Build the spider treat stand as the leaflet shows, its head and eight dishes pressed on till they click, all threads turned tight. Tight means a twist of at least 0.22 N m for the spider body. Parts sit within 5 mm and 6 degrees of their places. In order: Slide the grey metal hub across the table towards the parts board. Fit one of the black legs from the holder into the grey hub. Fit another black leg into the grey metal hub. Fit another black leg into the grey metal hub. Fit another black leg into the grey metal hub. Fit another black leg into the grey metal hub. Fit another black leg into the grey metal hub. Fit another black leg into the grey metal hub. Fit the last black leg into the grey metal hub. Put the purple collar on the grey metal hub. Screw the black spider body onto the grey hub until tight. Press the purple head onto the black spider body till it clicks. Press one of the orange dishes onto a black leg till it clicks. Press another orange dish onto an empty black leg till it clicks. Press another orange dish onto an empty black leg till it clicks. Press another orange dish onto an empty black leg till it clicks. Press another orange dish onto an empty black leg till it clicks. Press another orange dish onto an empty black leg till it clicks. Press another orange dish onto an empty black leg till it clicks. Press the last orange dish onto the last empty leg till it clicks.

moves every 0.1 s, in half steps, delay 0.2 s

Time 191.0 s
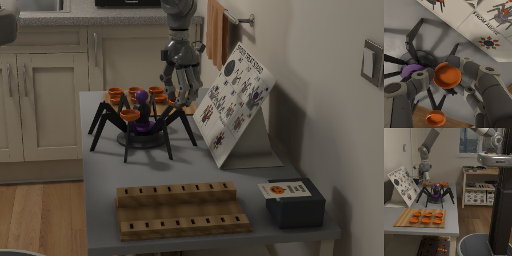C522 R497660704502600494566494425050t500463675i530508678m500535678r470524678e430519725

R500506500
R499508499
R500508500
R500508500
hold
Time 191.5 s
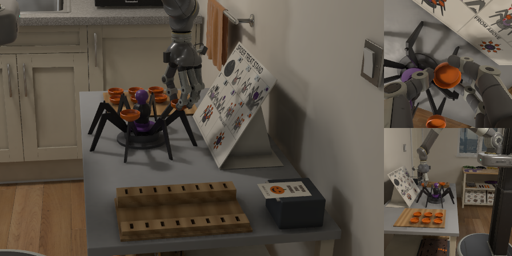C522 R498663705502600494566494425050t500463675i530508678m500535678r470524678e431522727

hold
R499506499i500494498m500488497r500484495
R499510499t500521494m500487497r500483494
R499514499t500524493i500492497m500486497r500482494
R500520500t500527491i500491496m500484496r500481493
R500522500t500529491i500491496r500480493
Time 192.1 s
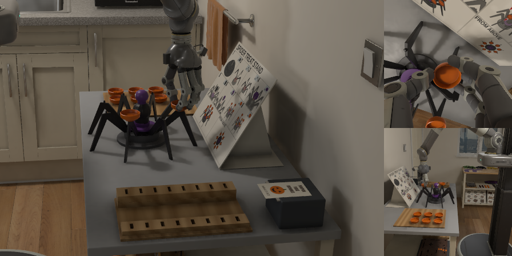C522 R498663705503600494566494425049t500463675i530508678m500535678r470523678e431522727

R500524500i500487494r500483495
Rt500529491m500485497
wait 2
R499512499
R499502499
R499496499
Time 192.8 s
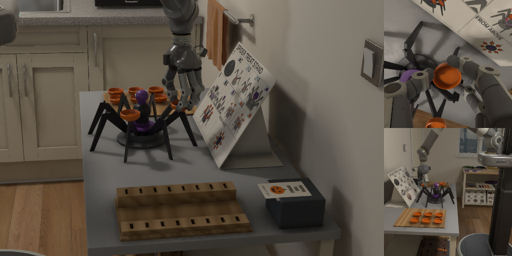C522 R498664705503600494566494425049t500463675i530506677m500535677r470523678e431523727

R500494500
R500494500
hold
hold
Rt500515496i500494497m500492498r500491497
